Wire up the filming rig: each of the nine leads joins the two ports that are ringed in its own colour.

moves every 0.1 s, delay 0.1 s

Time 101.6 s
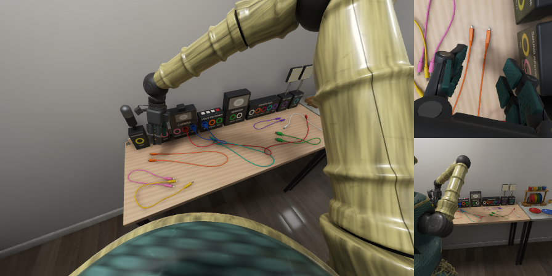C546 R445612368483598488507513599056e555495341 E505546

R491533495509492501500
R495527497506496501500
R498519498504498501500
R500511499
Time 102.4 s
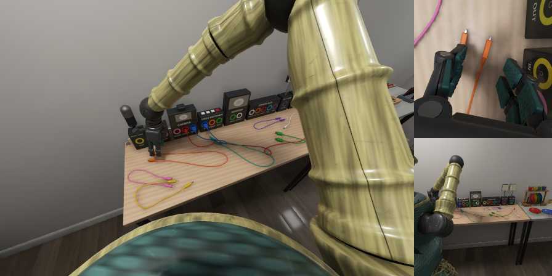C546 R441627366483599500496499600056e541495340 E505546

hold
hold
R501501500
hold
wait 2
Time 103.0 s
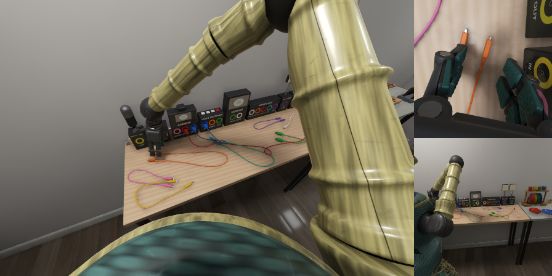C546 R441628366483598500496499600056e541495340 E505546

R500502500500500500460
R500505500500500500460e500505504
R499509500500499500460
R498511500
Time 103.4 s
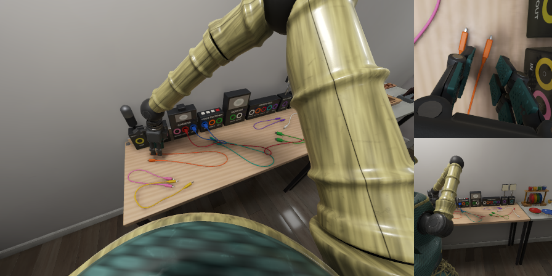C546 R441629366483598500495500600022e541496341 E505546

R498511500
R498511500
R498509500
R499507500
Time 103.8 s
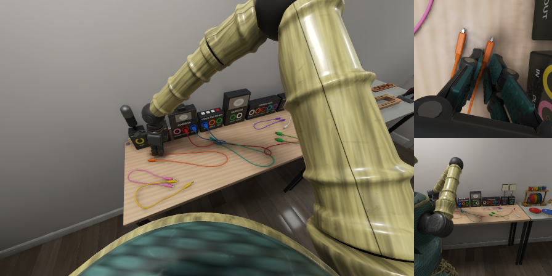C546 R440634366483598500495500600014e538499342 E505546

hold
hold
R500500500500500500486
hold
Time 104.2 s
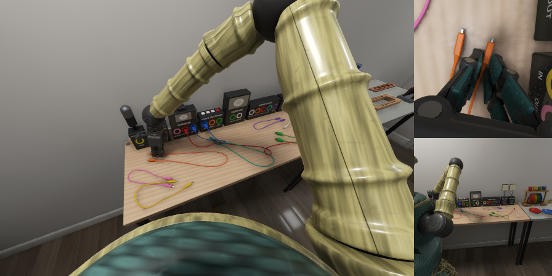C546 R440636366483598500495499600014e537499343 E505546

hold
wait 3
R499499499
R499497499
R500492500
